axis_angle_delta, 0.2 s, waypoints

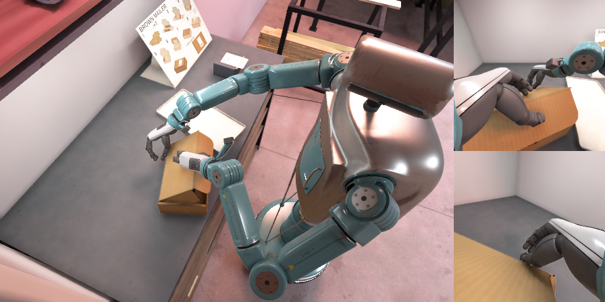R 664 14 74, -4 50 -86, 100 8 1, 9, tips 15 35 124, 21 60 125, 4 60 125. L 525 47 168, 7 -64 -77, -100 -8 -2, 57, tips 16 -10 124, 21 -81 125, 4 -81 125. Base. Camera 397 540 957, 2 -56 -83, -99 -12 5

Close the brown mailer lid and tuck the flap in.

right position: -0.1 0.1 -0.2; rotation: -0.34 0.61 0.72 0.2; gripper: 1.2; thumb: 0.0 -0.2 0.0; index: 0.0 0.0 0.0; middle: 0.0 0.0 0.0
left position: 1.3 0.0 -1.2; rotation: -0.07 1.00 0.00 1.6; gripper: 4.3; thumb: -0.1 -0.3 0.0; index: 0.0 -0.1 0.0; middle: 0.0 0.0 0.0
